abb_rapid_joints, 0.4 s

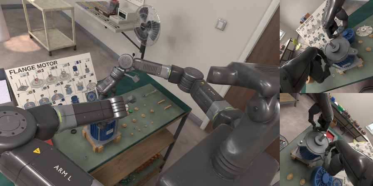R joints 89 26 -84 70 114 -69 -51, 535 -48 1046, 0 0 -100, 0 100 0, 0, tips 18 35 106, 22 55 108, 7 44 63, -10 43 57, -21 42 52. L joints 112 26 -111 119 64 -77 104, 433 55 1045, 0 -1 -100, -100 -9 0, 1, tips 17 -35 106, 20 -56 108, 7 -45 63, -10 -43 57, -22 -42 52. Torso joints 349. Base. Camera -4 337 1664, 52 -59 -62, -64 -75 17
T_ROB_R: MoveAbsJ [88.7,25.8,-84.4,69.7,114.4,-68.7,-50.6], vmax, fine, tool0;
T_ROB_R: g_MoveTo 0.0;
T_ROB_R: Set_thumb [17.5,35.4,106.3];
T_ROB_R: Set_index [21.8,55.0,108.4];
T_ROB_R: Set_middle [6.8,44.3,63.4];
T_ROB_R: Set_ring [-9.9,43.0,56.8];
T_ROB_R: Set_little [-21.3,41.5,51.8];
T_ROB_L: MoveAbsJ [111.7,25.8,-110.7,119.4,63.7,-76.9,104.3], vmax, fine, tool0;
T_ROB_L: g_MoveTo 0.8;
T_ROB_L: Set_thumb [16.8,-34.7,106.1];
T_ROB_L: Set_index [20.4,-55.6,108.1];
T_ROB_L: Set_middle [6.6,-45.2,63.4];
T_ROB_L: Set_ring [-10.1,-42.8,56.6];
T_ROB_L: Set_little [-21.8,-41.6,51.8];
Set_torso [349.1];
Set_base [0.0,0.0,0.0];

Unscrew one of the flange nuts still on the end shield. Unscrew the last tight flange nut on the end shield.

T_ROB_R: MoveAbsJ [88.8,8.3,-81.3,38.7,119.4,-99.7,-95.8], vmax, fine, tool0;
T_ROB_R: Set_thumb [18.5,45.9,101.1];
T_ROB_R: Set_index [20.5,44.4,102.0];
T_ROB_R: Set_middle [6.8,45.3,62.5];
T_ROB_R: Set_ring [-10.0,43.2,56.3];
T_ROB_R: Set_little [-21.3,41.5,50.9];
T_ROB_L: MoveAbsJ [110.2,12.5,-108.8,107.0,79.1,-98.5,136.7], vmax, fine, tool0;
T_ROB_L: g_MoveTo 0.0;
T_ROB_L: Set_thumb [19.6,-45.9,100.2];
T_ROB_L: Set_index [20.8,-44.8,101.2];
T_ROB_L: Set_middle [6.6,-45.3,63.2];
T_ROB_L: Set_ring [-10.3,-43.0,56.0];
T_ROB_L: Set_little [-21.5,-41.6,51.9];
Set_torso [347.8];
Set_base [0.0,-0.1,0.0];
